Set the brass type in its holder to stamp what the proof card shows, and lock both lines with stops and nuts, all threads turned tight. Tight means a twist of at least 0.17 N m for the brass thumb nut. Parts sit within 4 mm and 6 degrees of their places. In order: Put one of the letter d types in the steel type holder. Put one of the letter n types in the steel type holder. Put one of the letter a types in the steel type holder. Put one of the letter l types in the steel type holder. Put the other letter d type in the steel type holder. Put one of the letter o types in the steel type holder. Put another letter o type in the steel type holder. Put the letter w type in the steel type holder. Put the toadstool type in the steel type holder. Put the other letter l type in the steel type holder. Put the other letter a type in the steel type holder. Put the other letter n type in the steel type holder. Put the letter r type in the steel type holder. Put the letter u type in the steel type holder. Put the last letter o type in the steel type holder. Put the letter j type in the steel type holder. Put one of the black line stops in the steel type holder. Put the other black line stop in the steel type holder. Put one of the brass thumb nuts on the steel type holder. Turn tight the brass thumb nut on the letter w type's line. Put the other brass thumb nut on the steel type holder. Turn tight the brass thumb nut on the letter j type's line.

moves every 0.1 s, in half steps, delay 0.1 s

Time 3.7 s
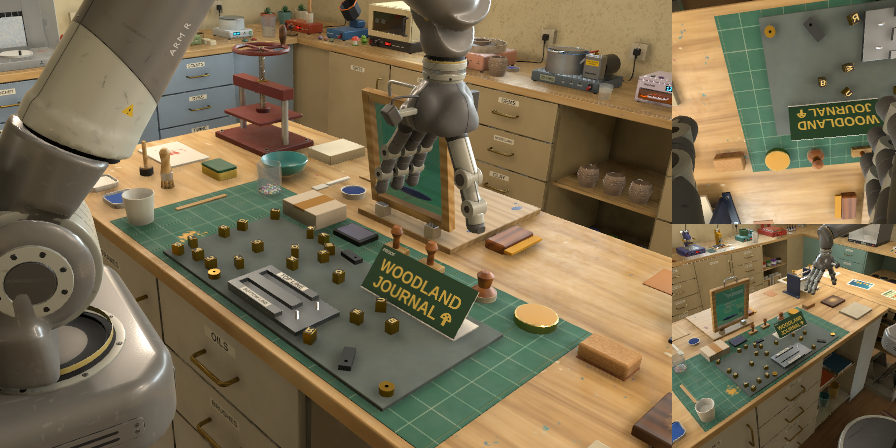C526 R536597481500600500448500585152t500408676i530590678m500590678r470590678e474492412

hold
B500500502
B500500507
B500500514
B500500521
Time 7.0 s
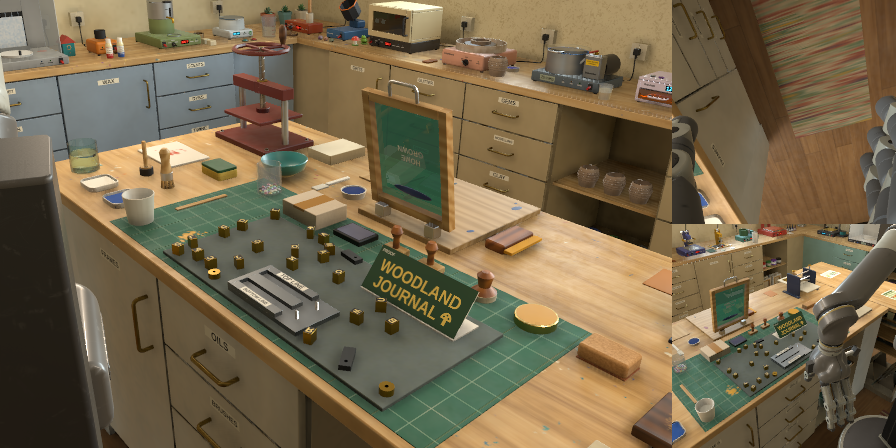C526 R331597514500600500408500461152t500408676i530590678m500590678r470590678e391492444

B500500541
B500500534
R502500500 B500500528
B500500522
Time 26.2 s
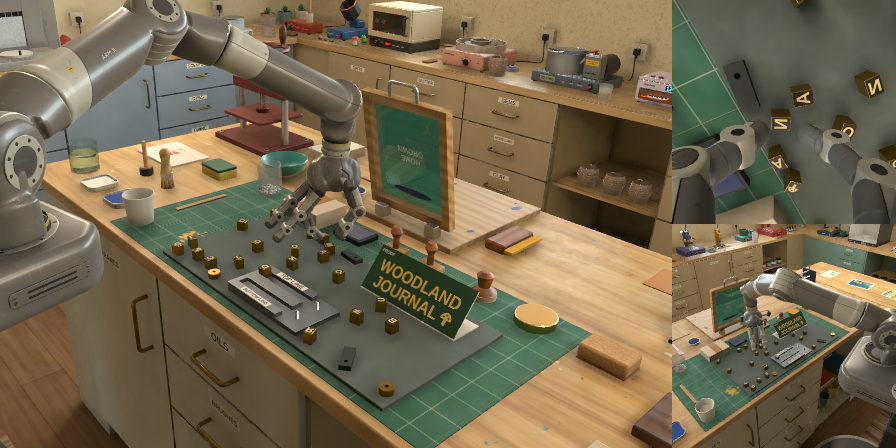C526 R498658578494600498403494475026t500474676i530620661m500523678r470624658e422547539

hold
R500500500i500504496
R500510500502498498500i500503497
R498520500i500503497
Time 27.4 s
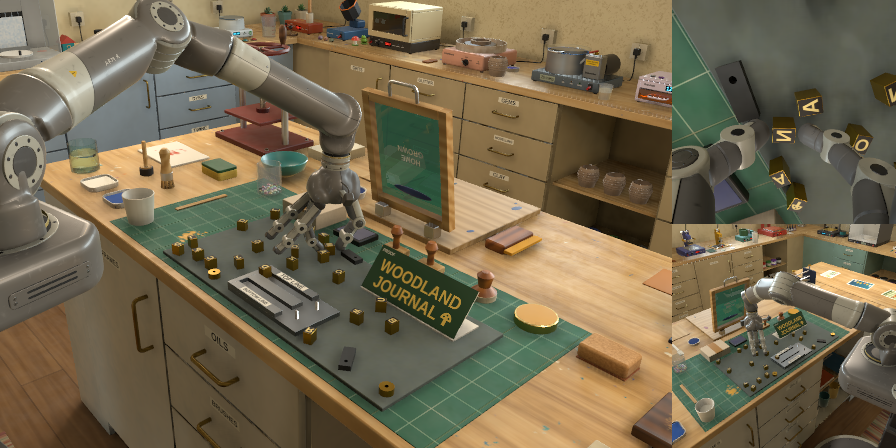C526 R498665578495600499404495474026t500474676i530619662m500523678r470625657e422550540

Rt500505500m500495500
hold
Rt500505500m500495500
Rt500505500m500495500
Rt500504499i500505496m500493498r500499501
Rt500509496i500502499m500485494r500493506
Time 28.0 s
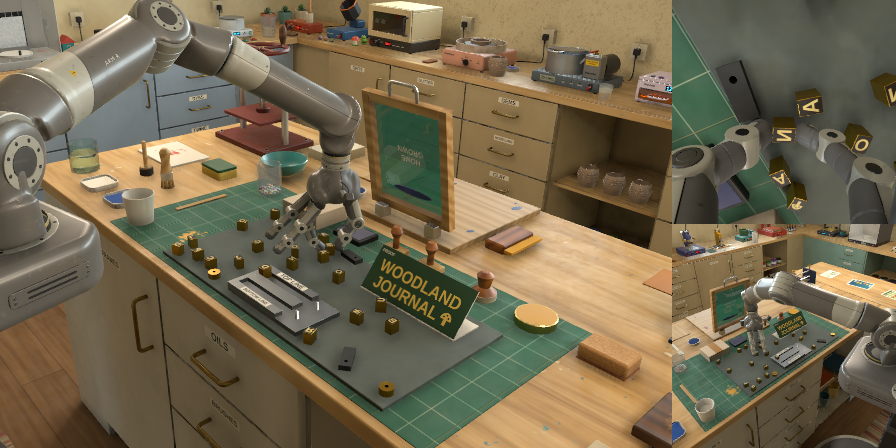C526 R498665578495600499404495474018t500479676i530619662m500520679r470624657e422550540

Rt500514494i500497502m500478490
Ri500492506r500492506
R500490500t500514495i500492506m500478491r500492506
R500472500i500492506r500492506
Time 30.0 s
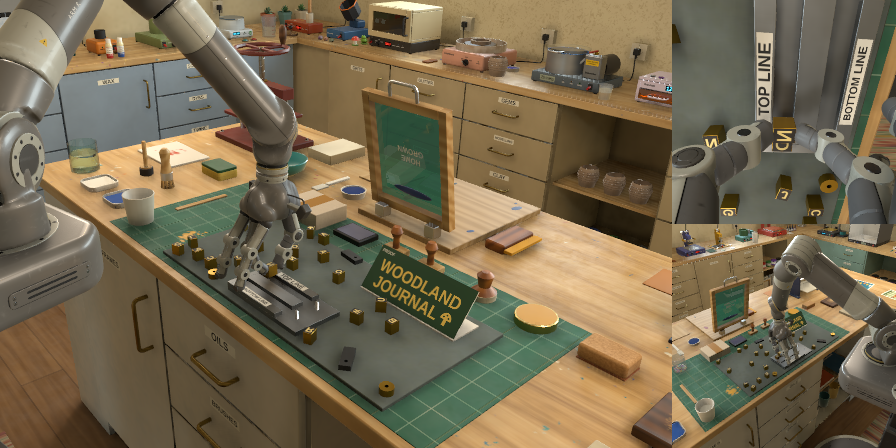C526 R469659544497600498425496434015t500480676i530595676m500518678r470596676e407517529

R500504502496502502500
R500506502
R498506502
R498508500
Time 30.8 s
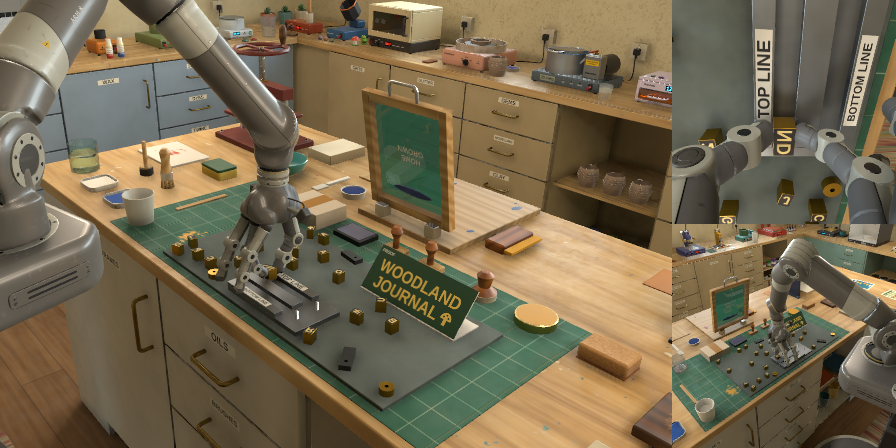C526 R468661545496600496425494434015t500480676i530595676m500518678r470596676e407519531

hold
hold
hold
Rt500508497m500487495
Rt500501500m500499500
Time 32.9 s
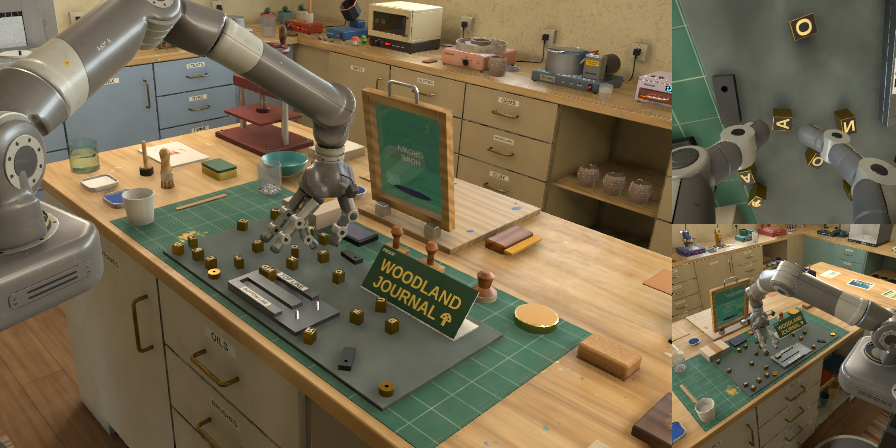C526 R495658569495600497412494453026t500475676i530624657m500524678r470621661e419540538

R498508500
R498518500502498500500
R500524500
R500526500
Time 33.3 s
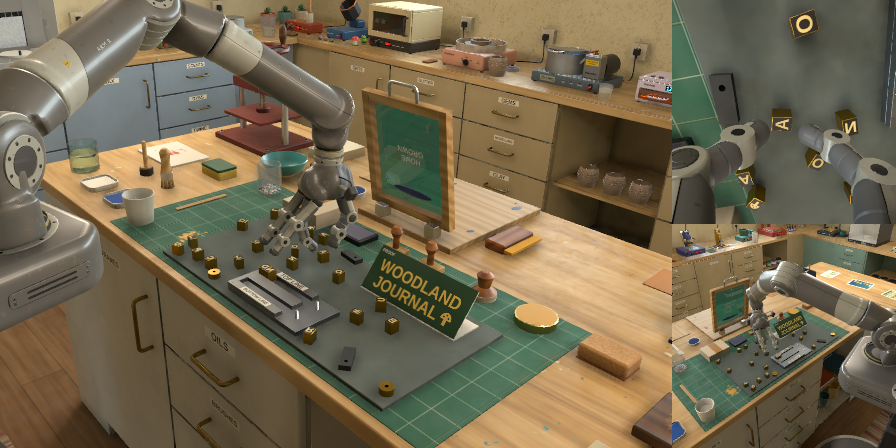C526 R494661570496600498413495452026t500475676i530624657m500524678r470621661e420541538

R500520500
R500512500
hold
hold
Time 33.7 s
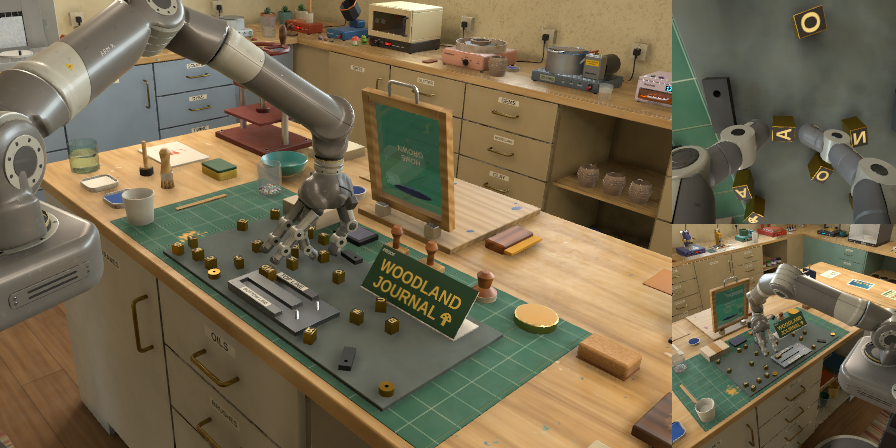C526 R494665570495600498413495452026t500475676i530624657m500524678r470621661e421543539

hold
Rt500505500m500495500r500504496
hold
Rt500505500m500495500
Rt500502500m500495500
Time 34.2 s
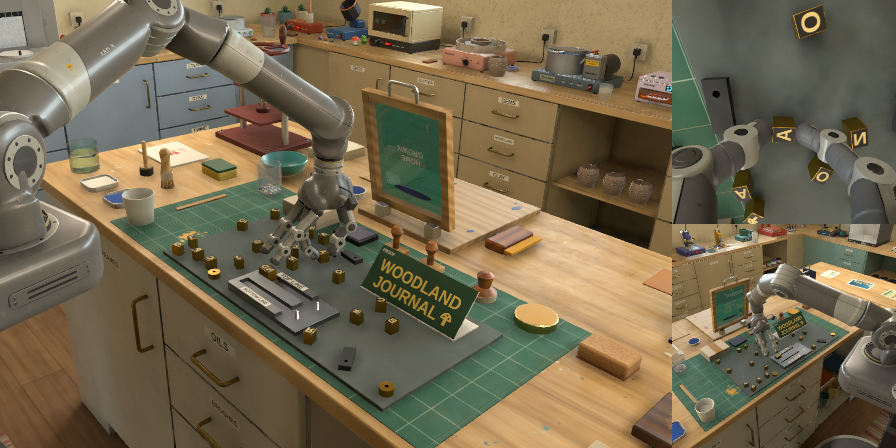C526 R494665570496600498413495452019t500478676i530624657m500520678r470620661e421543539

Rt500503499m500496499r500504496
Rt500508497i500495504m500488495r500501499
Rt500514494i500493506m500480491r500498502
Rt500515494i500492506m500479491r500494504
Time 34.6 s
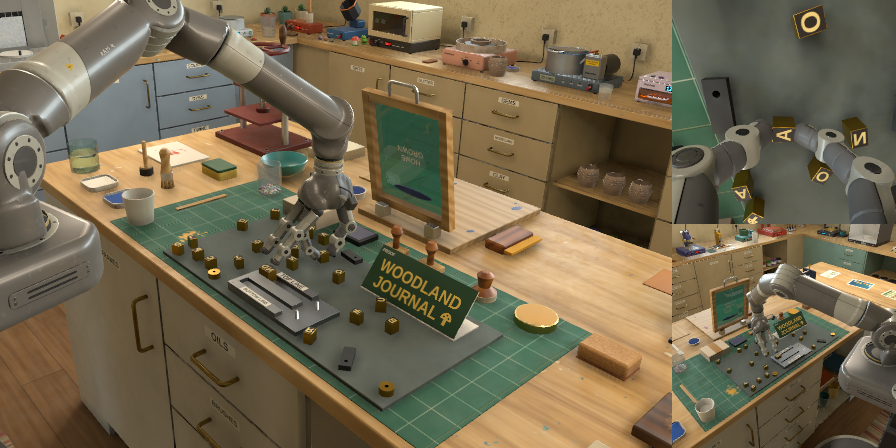C526 R494665570496600498413495452016t500479676i530621660m500518678r470618663e421543539

R500490500i500492506r500493505
R500470500i500492506m500479491r500493505
R496456494i500492505r500492505
R487452483500496500500i500492505r500492505
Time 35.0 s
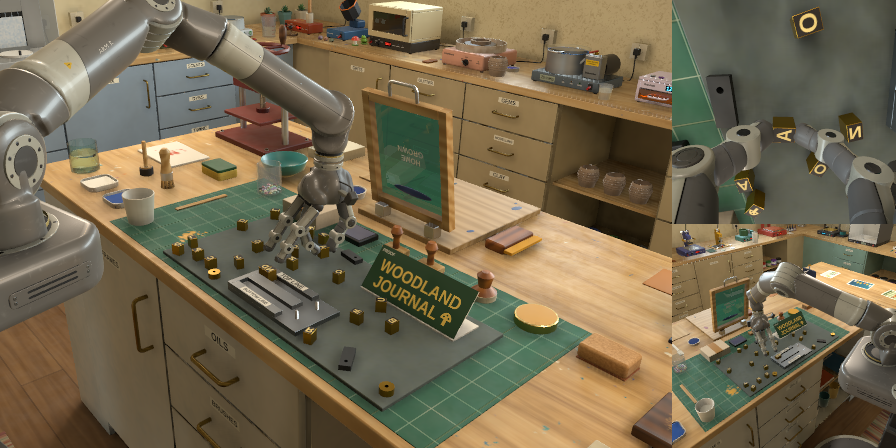C526 R494659569496600498413495452015t500480675i530611667m500518678r470610669e419539538

R470462462500492500500i500492505r500493504
R448480433500486500500i500492505r500493504
R431496416500482502500i500492504r500494503
R427500410498480502500i500491504r500495502
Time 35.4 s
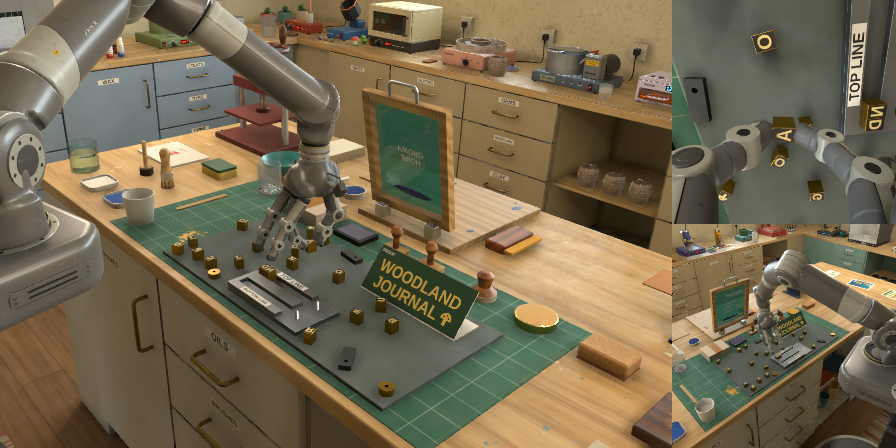C526 R484655556496600498418496443015t500480675i530601673m500518678r470601674e412526533

R433502418498482500500
R444504431498486500500i500496502r500496502e482452471
R463510454498490502500e497474482
R485520479
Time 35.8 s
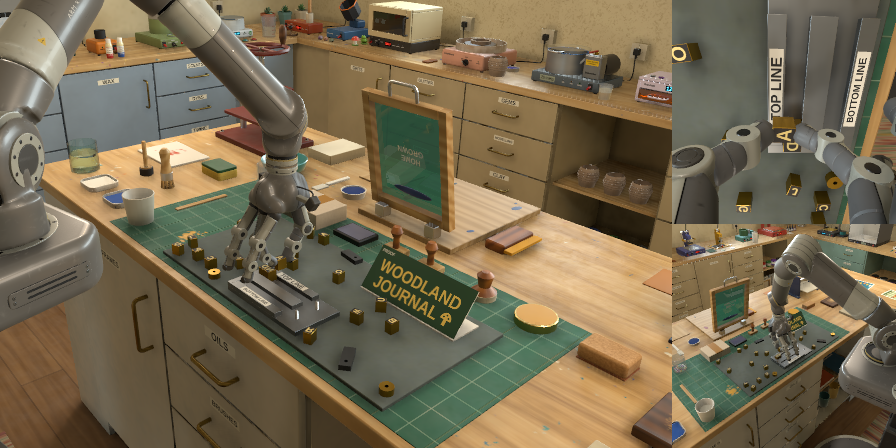C526 R472656541496600498425496434015t500480675i530595676m500518678r470596676e408515527

R498522496
R500512500
R500502500
hold
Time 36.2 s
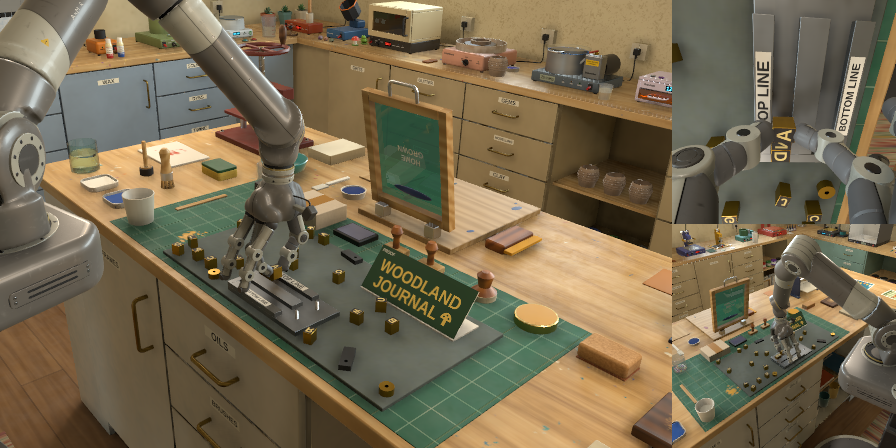C526 R471659541496600497425495434015t500480675i530595676m500518678r470595676e409517528

hold
R500502502500500498500
R500506502
R500508502
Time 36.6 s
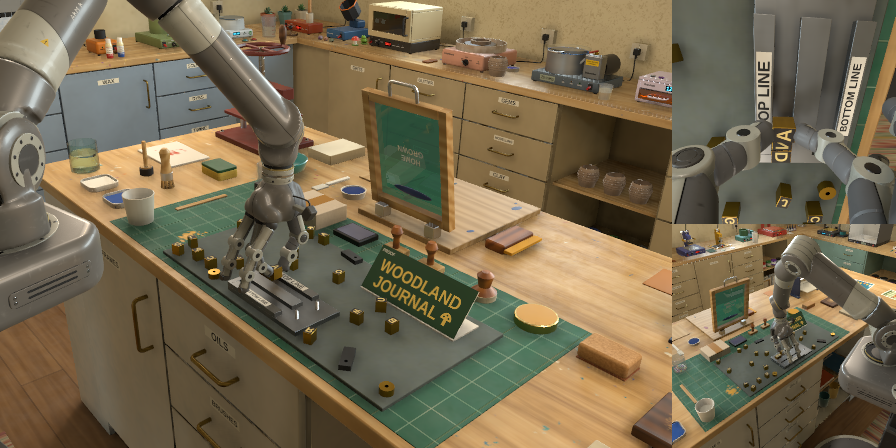C526 R471659541496600497425495434015t500480675i530595676m500518678r470595676e408518529

R500508502
R500508502
R498508502
hold
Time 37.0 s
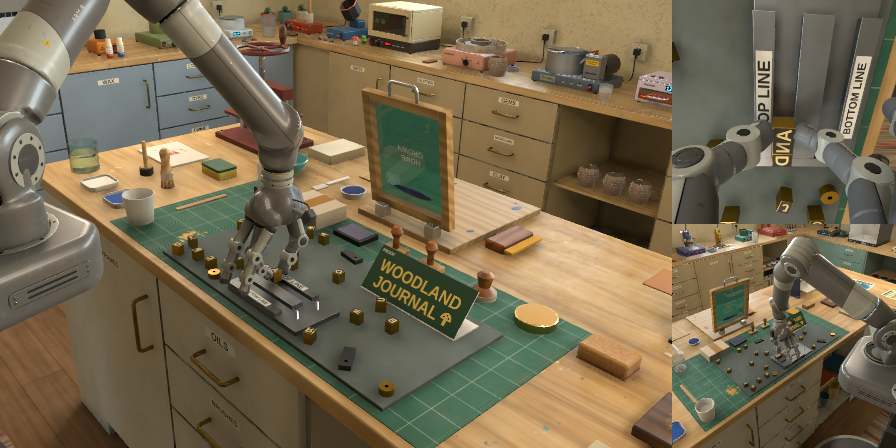C526 R471661542496600497425495434015t500480675i530595676m500518678r470595676e409519530

R498502502
R498500502
hold
hold
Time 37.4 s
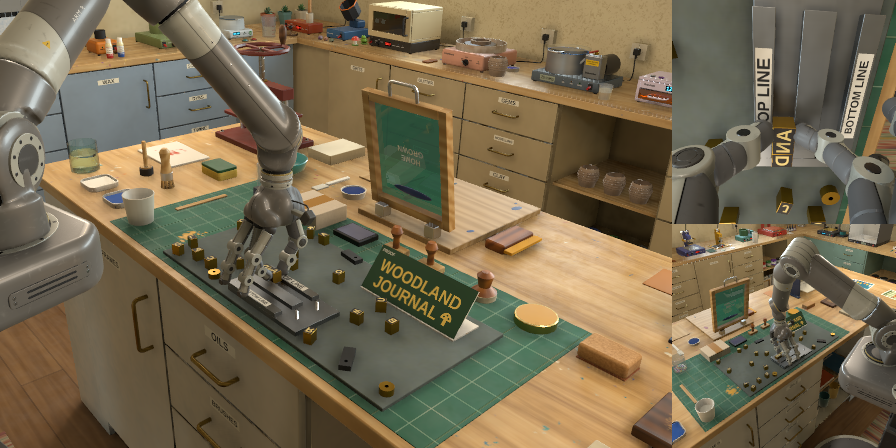C526 R471662542497600497425495434015t500480675i530595676m500518678r470595676e409519530

hold
Rt500507498m500489496
Rt500501500m500499500
Rt500498500m500501500
R500496500t500497500m500502500
R500486500t500496500m500502500
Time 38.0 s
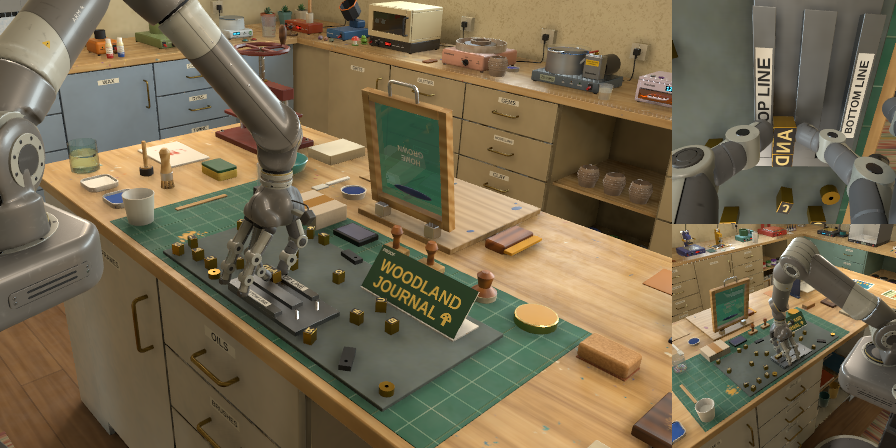C526 R471661542497600497425495434019t500478676i530595676m500521678r470595676e409519530

R500476500
R500478504500492500500i500510495m500502500r500510495
R499486512500478500500i500519489m500502500r500517491
R497494526500450500500t500499500i500520488r500521487
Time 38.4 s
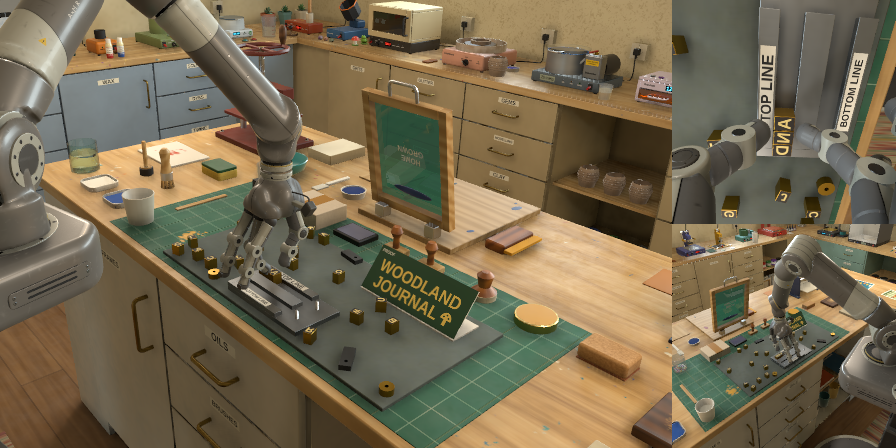C526 R471657543497600497430496429024t500475676i530603672m500522678r470604672e407516528

R496498538500426500500i500518488r500518487
R495500548498408500500i500513491
R495500554500398500500r500509492
R495500556500394500500i500504497r500508493
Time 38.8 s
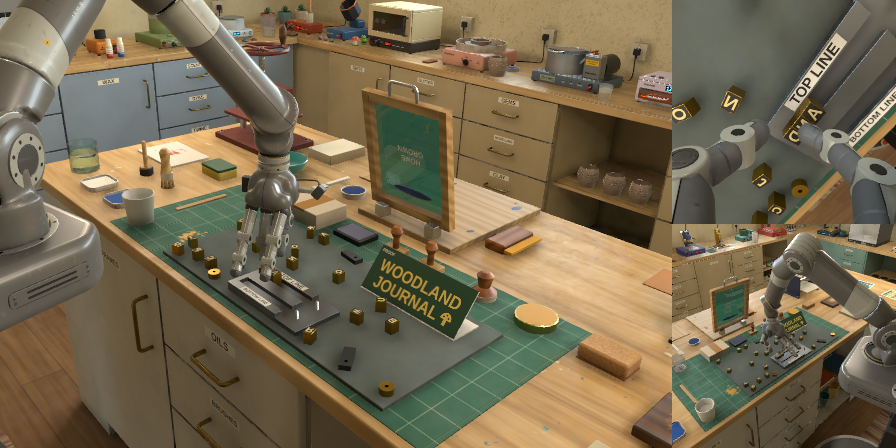C526 R470657553500600495490495401025t500475676i530623658m500523678r470618663e410516527

R497500554500394500500r500505496
R495500554500394500500i500501499r500505496
R495500556500394500500r500503497
R495500556500394500500
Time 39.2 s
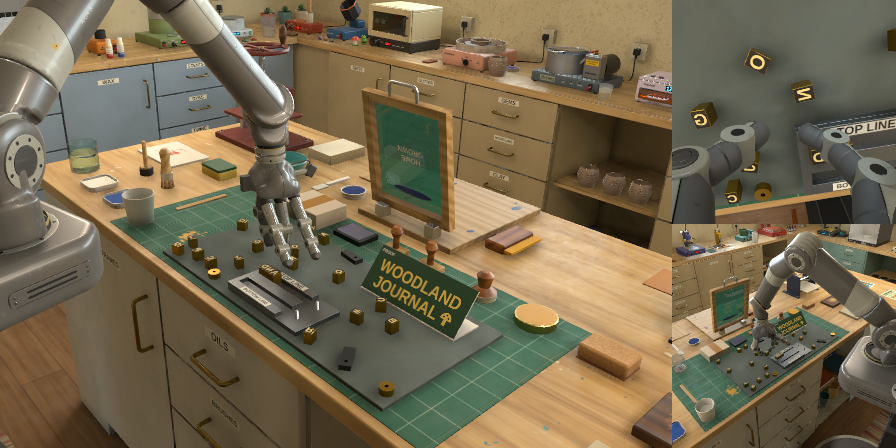C526 R469657566504600496566494425025t500474676i530624658m500523678r470623658e414516526

R495500554502394500500r500502498
R495500554502394502500r500504497
R495498554500394502500i500502498
R497500554500394500500r500502498
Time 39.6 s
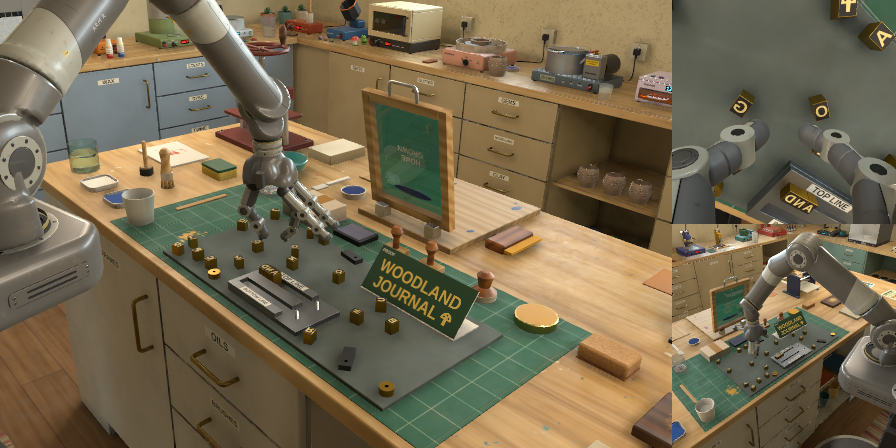C526 R468657578505600499600495497025t500474676i530623658m500523678r470624657e421517524

R495500556500394500500
R495500554500394500500
R497500554502394500500
R497498554502394502500
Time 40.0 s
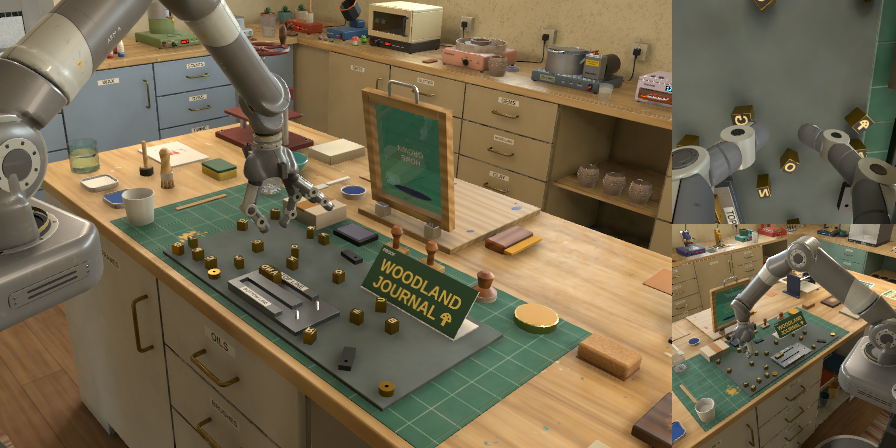C526 R467657590504600503570494571025t500474676i530623659m500523678r470625657e429522523

R497500554500396502500
R497500554500396500500
R495500554500398500500e542544500
R497500550502402500500e540548502
